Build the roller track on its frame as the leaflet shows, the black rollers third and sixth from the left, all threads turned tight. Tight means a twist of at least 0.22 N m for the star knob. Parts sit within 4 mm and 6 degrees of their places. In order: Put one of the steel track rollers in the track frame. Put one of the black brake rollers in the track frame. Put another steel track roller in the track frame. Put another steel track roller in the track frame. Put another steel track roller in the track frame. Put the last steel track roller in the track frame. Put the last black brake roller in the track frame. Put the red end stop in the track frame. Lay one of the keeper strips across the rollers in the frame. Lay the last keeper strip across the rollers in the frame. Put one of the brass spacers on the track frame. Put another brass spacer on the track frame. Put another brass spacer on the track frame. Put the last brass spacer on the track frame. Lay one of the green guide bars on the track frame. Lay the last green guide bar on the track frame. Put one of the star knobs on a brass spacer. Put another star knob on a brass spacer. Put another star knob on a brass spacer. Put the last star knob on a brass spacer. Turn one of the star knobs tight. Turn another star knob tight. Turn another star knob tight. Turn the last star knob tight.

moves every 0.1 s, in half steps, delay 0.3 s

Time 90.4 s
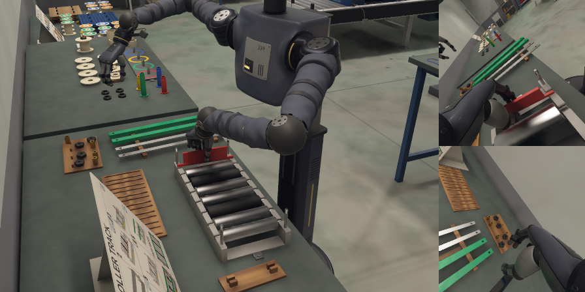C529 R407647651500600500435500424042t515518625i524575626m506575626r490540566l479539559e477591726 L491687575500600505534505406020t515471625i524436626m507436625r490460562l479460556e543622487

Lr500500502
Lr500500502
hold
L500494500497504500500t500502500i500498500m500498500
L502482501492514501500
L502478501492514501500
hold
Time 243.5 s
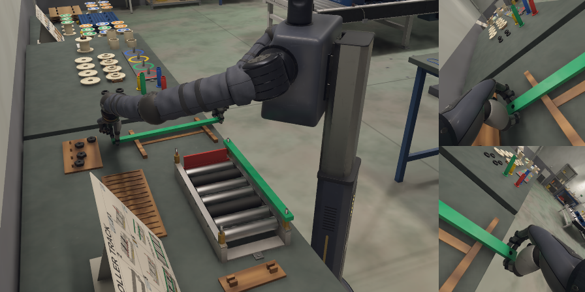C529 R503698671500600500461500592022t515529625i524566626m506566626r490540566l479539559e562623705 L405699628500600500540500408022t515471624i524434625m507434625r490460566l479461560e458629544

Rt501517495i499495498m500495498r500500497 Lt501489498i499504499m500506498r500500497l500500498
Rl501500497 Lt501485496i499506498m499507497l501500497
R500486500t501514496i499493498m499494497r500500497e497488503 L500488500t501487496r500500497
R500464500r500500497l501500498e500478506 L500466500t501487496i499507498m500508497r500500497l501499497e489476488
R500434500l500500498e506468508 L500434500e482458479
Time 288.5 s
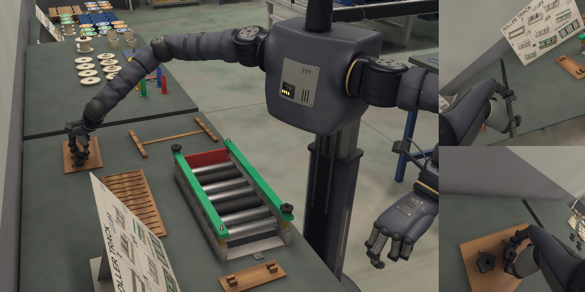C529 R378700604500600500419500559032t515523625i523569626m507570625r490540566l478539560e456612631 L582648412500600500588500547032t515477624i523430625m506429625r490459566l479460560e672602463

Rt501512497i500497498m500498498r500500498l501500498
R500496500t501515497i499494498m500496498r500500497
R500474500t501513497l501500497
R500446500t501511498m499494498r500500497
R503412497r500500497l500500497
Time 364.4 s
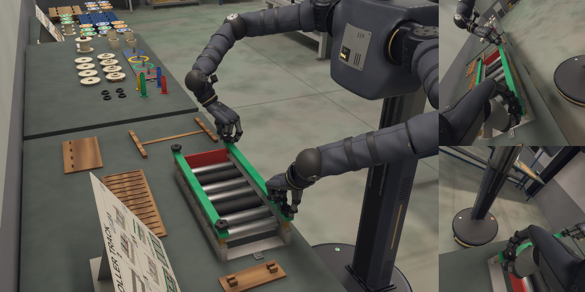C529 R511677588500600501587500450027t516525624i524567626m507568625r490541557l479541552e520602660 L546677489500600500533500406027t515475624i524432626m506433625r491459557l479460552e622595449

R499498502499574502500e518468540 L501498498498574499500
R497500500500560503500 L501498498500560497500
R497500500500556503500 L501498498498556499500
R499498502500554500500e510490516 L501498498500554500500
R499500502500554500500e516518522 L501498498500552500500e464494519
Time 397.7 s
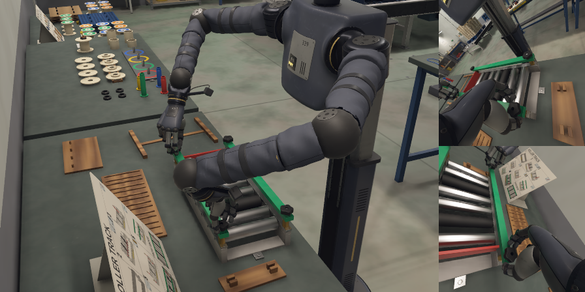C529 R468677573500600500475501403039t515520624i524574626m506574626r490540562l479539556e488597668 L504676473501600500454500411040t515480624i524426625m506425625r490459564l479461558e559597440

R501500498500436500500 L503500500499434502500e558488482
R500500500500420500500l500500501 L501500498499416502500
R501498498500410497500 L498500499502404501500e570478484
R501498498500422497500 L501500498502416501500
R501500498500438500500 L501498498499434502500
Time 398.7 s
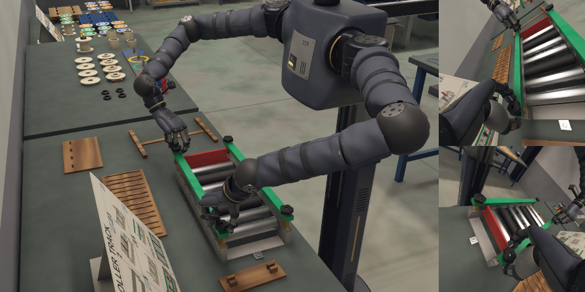C529 R468677573500600500582500443039t515520624i523574626m507574626r490540566l478539560e479601649 L504676473501600500573499432040t515480624i524426625m506425625r490460566l479461559e585590432

R500498500500454500500 L500498500499450502500
R500500500500448500500 L500500500500442500500
R500500500502440501500e488494447 L498500499500432500500
R500500500503434500500 L498500499499426502500
R498500499502422501500 L498498499499416502500
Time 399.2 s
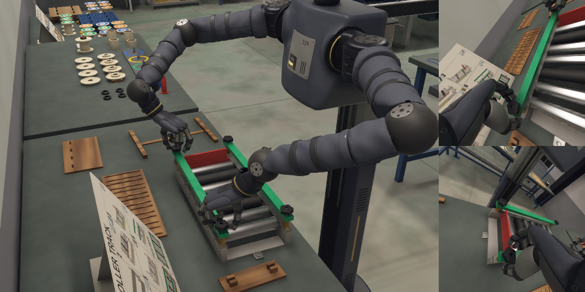C529 R468676573500600500599500485039t515520624i523574626m507574626r490540566l478539560e476601638 L505676474501600500596499473040t515480624i524426625m506425625r490460566l479461559e590591432

R500500500500408500500e492488442 L498500499499402502500e437532511
R500500500500400500500 L497500500499392502500
R500500500500398500500e495478454 L497500503498388499500
R500500500501410498500 L500500503498402499500
R500500500503430500500 L502500501498424499500
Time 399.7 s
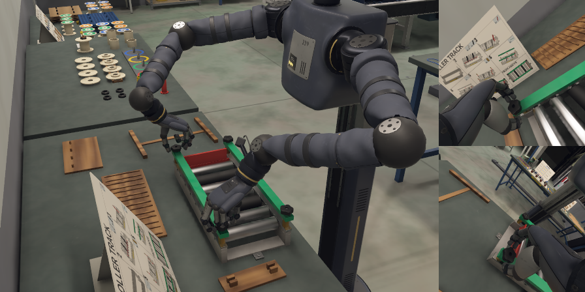C529 R468676573500600500586500552039t515520624i523574626m507574626r490540566l479539560e473599624 L504676473500600501589499546040t515480624i524426625m506425625r490460566l479461559e583599433

R501500498502456501500 L502500501500454497500
R503498500500482500500 L502500501500482497500
R503498500500496500500
R500500500 L500500500498500499500
L500500500
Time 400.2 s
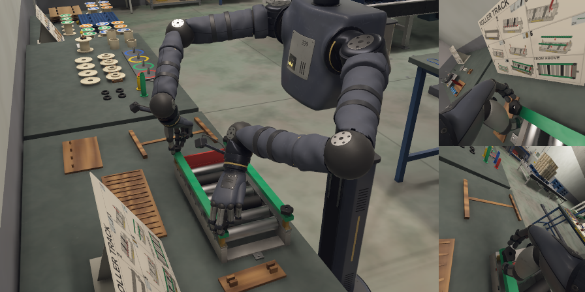C529 R468677573500600501529499596039t515520624i523574626m507574626r490540566l479539560e473595617 L504676473499600500531500595040t515480624i524426625m506425625r490460566l479461559e565609440

hold
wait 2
L500502500
hold
hold
Ri500498500m500498500 Li500501500
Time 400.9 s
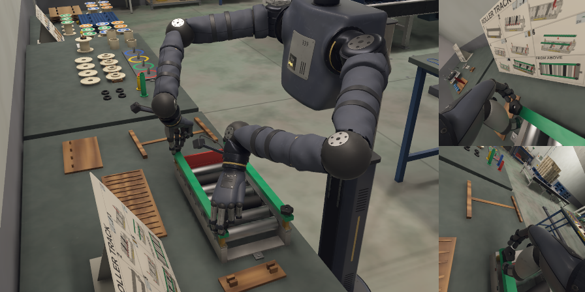C529 R468676573500600501528499596039t515520624i523574626m507574626r490540566l478539560e473595616 L504676473500600500530500595040t515480624i524426625m506425625r490460566l479461559e564609440

Rt500504501i500494500m500494500 L497500500t500495500i500505500m501504500
R499500502500504500500i500494500 L496502499500502500500
R499500502500508500500t500504500i500493499m500494499 L497502500500508500500i500505500m500504500
R499500502500514500500t500506500i500493500m500494500 L500500500500514500500t500496500i500505500m500504500
R500500500500532500500t500502500i500499500m500499500 L500498500500532500500t500501500i500505500m500504500e520478486
R500500500499554502500t501507499i500498499m500498499l500500499 L501500498500554500500i499500500m500504500
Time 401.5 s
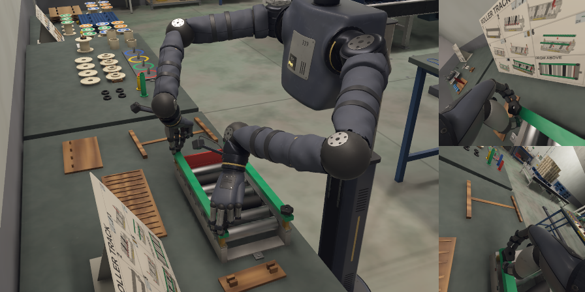C529 R468676573500600501529499596032t515522625i523569626m507570626r490540566l479539560e473595617 L504677473500600500530500595033t515477624i524430625m507428625r490460566l479461559e564609440

R500500500499578502500t503512497i499496498m499495497r500500497l501500498e502512525 L501500498501582498500t500497499i499502499m500500499
R502500501500596500500t503515496i499493498m499493497l501500497 L503500500501602498500t500490498i499503499m500501499r500500498l500500499
R502500501498602499500r500500497e503512548 L502498501502610501500t500485497i499506499m500503499r500500497l500500497
R502500501498598499500i499492498m500493498r500500497l501501497 L502498501502610501500i499507499m500504499l501500497
R502500501500584500500r500500497 L500498500502594501500r500500497e549460490
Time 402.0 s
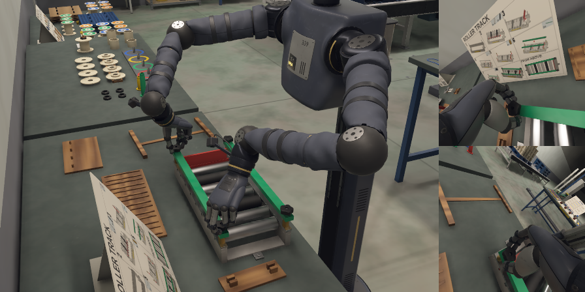C529 R468677573499600500564500577028t514524625i524567625m506568625r490540565l479539559e473598620 L503677473501600500566499575030t516478624i524432625m506432625r490460566l479461559e573604436

R500500500500566500500r500500497l500500498 L500500500502574501500i499509498m500505499r500500497l501499498
R499500502499558502500r500500497l500500498 L500500500503564500500l500500498
R499500502499554502500 L500500500503560500500t500489498i500508498r500500497l500500498e494468498
R502498501498548499500r500501498l500501498 L500500500502552501500t500492498i500506498m500503499l500500498
R500500503498544499500 L500500500500548500500r500500497l500499498
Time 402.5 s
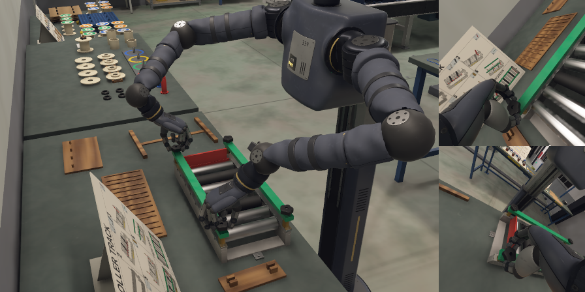C529 R468677573500600501600500505027t514525624i524566625m506567625r490540560l479540555e474601633 L504677473501600499600499494028t515475624i523432626m506432625r490460562l479461556e589594432

R500500503499542502500t503513497i498494498m500494498r500501498l500501498e508492536 L500500500500546500500l500499498e489494498
R502498501499540502500t503514497i498493498r499501499 L500498500500544500500i499506499r500499498l500499498
R500500500500542500500m500493498l500501499 L503498500500548500500t500490498e496522502
R500500500500552500500r499502499 L500500500500558500500t501489498i499508499m499504499r499499499l500499499
R502500501500560503500 L502500501500568500500t501488497i499509498m499505498r499499499
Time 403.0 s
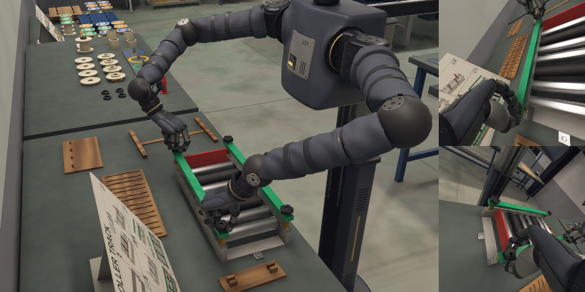C529 R468677573500600500592500460027t514525624i524566625m506567625r490541557l479540552e477601644 L503677473501600500586499448028t515475624i524432625m507432625r490460558l479460553e586588432

R500500503499566502500t502510498i499494499m500495499 L502498501500574500500
R500500503500576500500t503512498i499493499m500494498e527486558 L502500501501584498500t500490498i499508498m500504499r500499499
R500500503502588501500t503514497i499492498m500493498e523468552 L500500500501596498500t500493499i499507498m500503499r500499499
R500500503499582502500e515460534 L500498500500590500500
R500500503499564502500t502513497 L500498500500572500500t500492498
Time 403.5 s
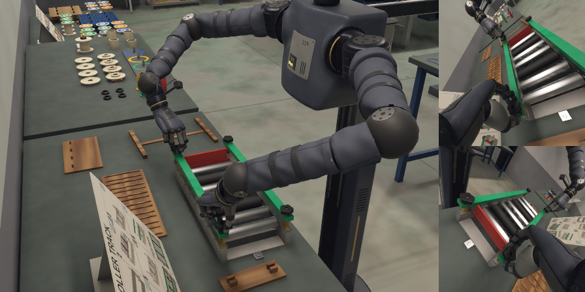C529 R468677573500600500560500420027t514525624i524567625m506567625r490543556l478541551e482600656 L504677473500600499545499411027t515474624i524432626m506432625r490458557l478459551e580594433

R500500503500554500500 L500500500500560500500
R503500503500552500500i498491498e511496518 L501500498500558500500
R504500501502554501500e519526524 L503498500500560500500
R504502501502556501500e526556525 L502498501498562499500
R502502501502560501500e527566521 L500500500498564499500t501492499
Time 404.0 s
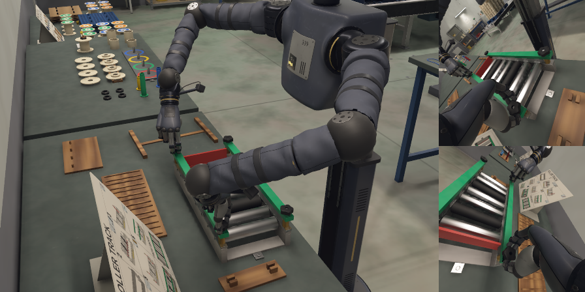C529 R468677573501600500492500400027t515525624i524567625m506568626r490543556l478541551e486592666 L503677473500600500468500405028t515475624i524432626m506432625r490458556l478459551e561598439

R502502501502566501500e526572512 L500498500500570500500e451492526
R502502501502580501500 L500498500500586500500
R502502501502594501500 L500500500499602502500
R502500501502602501500 L500500500500610500500e455484530
R502500501502602501500 L500500500498608499500
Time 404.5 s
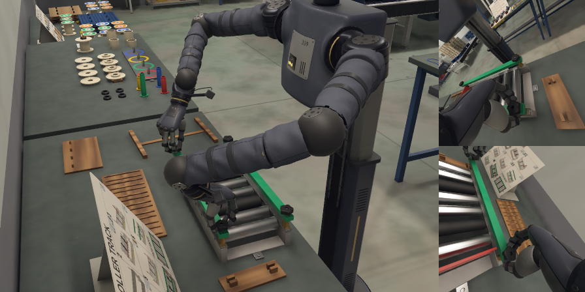C529 R468677573501600500446501416027t514525624i524567626m506568626r490543556l478541551e491605670 L504677473500600501423500436028t515475624i524432626m506432625r490458556l478459551e551597444

R502500501502584501500 L500500500498588499500
R502500501502560501500 L500498500500560500500t501491498
R502500501503532500500 L500498500500530500500t501492498
hold
Lt501491498
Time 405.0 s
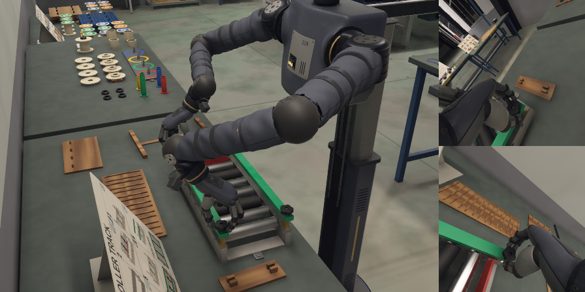C529 R468677573500600499400500492027t515525625i524567626m506567626r490543556l478541551e489622655 L504677473500600500405500530028t514475624i524432626m506432625r490458556l478459551e540594451

R502500501502500501500 Lt501490498m501504499
Lt502488497i499508498m500505498
hold
Rt500509498i499494498m500495498 Lt501491499i499506499m500504499
R502500501501498498500t500503500i500498500m500499500 L503498500500498500500t500498500i500502500m500501500
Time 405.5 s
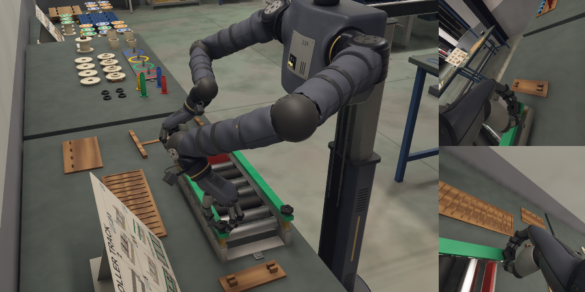C529 R468677573500600500400500501027t516525625i524567626m506567626r490543556l478541551e489623654 L504677473500600500407500538028t514475624i524432625m506432625r490458556l478459551e540594451

R502500501501494498500t500499500i500501500m500501500 L504498501500494500500t500501500i500499500m500499500
R502500501500484500500t500498500i500502500m500502500 L503498500500484500500t500502500i500497500m500497500
R502500501500472500500t500497500i500503500m500503500 L503500500500472500500t500503500i500496500m500496500e501500498
R500500500498452499500t500496500i500505500m500505500 L502500501500452500500t500504500i500494500m500495500r500500501
R500500500498432499500t500496500i499506500m500505500r500498503l501498503e512456556 L500500500500430500500t501503499r500502503l501502503
R500500500500414500500i500504500r500498506l501498505 L500500500500410500500t501502500i500498500r500502506l500502505
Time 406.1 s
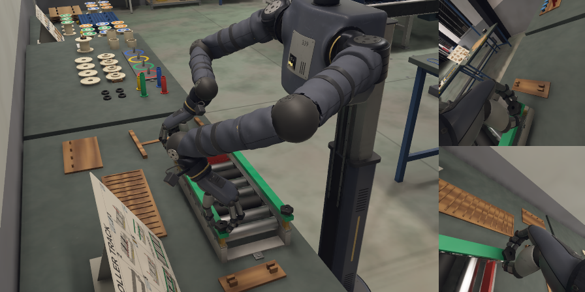C529 R468677573500600501400500496030t516523625i524569626m506569626r490543556l478541551e489623655 L504677473500600500405500532031t514477625i524431626m506431625r490458556l478459551e541594450

R501498498500402500500t499499500i500501500r500499504l500499504 L501500498500398500500r500501504l500501504e538512475
R501498498498402499500r500500502l500499502 L501500498502396501500m501499500r500500503l500500502
R501498498497408497500r500500502l500500502e487426515 L501500498502402501500t500499500r500500502l500500502
R500498500497424500500e473418495 L503500500500418500500r500500502e553502470
R497496500497440500500i500498499r500500502e470422482 L500500500500434500500r500500502
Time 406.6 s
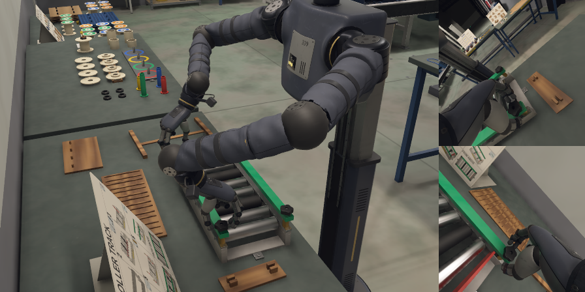C529 R468677573500600502424501435041t516519625i524575626m506574626r490541561l479540555e492611668 L504677473501600499407500464040t515481624i524425626m506426625r490460561l478460555e546597447

R497498500498448499500r500500502l500500502e471434472 L500498500502442501500r500500502l501500502
R496498502500450500500r500500502 L502500501502444501500r500500502
R496498502500448500500r500500502e486486480 L500500500499444502500r500500502
R500500500500446500500r500500502l501500501 L502500501499442502500l500500501
R501500498498444499500 L502500501502442501500
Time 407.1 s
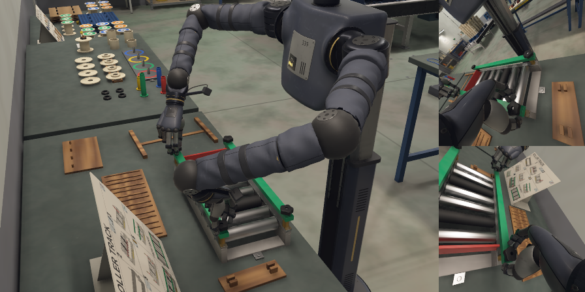C529 R468677573500600501482501402040t515519625i524574625m506575626r490541563l478539557e486593666 L504677473501600500456500410040t515481624i524426626m507426625r490459564l478461557e559597440

R503500500498440499500 L500500500502436501500e551492484
R500498500500424500500 L500500500500418500500
R501500498500410500500e472520441 L501500498499404502500e570480484
R501500498498422499500 L501500498499416502500
R498498499500440500500 L501498498502434501500e535476493
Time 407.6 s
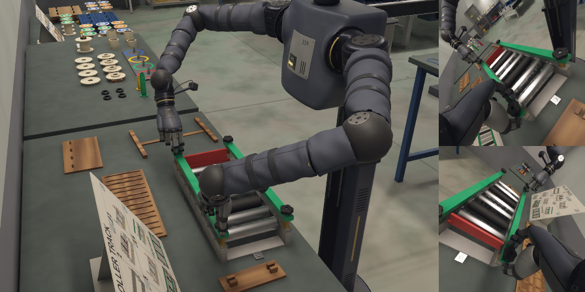C529 R468677573500600500532500405040t515519625i524574625m506575626r490541566l479539559e483595661 L504677473500600500510500401040t515481624i524426626m507426625r490459566l478461559e572596435

R499500502502448501500 L502500501502442501500
R499500502500450500500 L500500503500446500500
R500502500500452500500 L500500503500448500500e517496499
R501500498500454500500e486498456 L502498501500450500500
R501500498503454500500 L503500500500450500500
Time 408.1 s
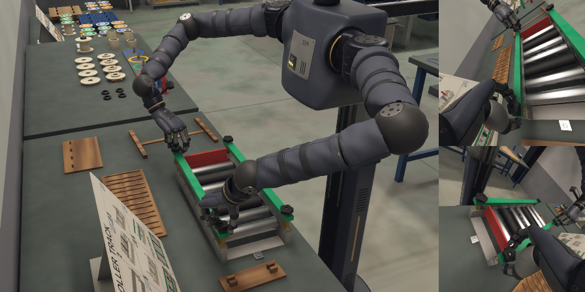C529 R468677573500600500584500445040t515519625i524574625m506575626r490541566l479539559e478599648 L504677473500600500574500432040t515481624i524426626m507426625r490459566l478461559e585590432

R500500500502454501500 L500500500500450500500
R500500500500450500500 L498500499500444500500
R500500500500442500500e489492448 L498500499497434500500
R500500500502434501500 L498498499499426502500
R500500500502424501500 L497498500499414502500
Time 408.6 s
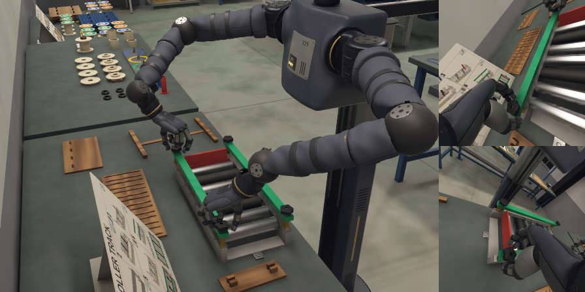C529 R468677573500600500599500487040t515519625i524574625m506575626r490541566l479539559e475599637 L504677473501600500596499473040t515481624i524426626m507426625r490459566l478461559e589592432

R500500500500410500500 L498500499500400500500
R500500500500402500500e496486446 L497500500500392500500e416540520
R500500500500400500500 L499500502498388499500
R500500500502410501500 L500500503498402499500
R500500500502430501500e499482477 L502502504498426499500
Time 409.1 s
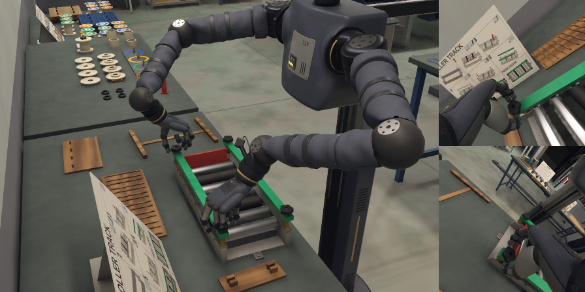C529 R468677573500600500585500552040t515519625i524574625m506575626r490541566l479539559e473598623 L504677473500600501589499546040t515481624i524426626m507426625r490459566l478461559e583600433

R500500500500456500500 L502500501497454497500e457516518
R500498500500482500500
L500500500
L502502501500500500500
hold
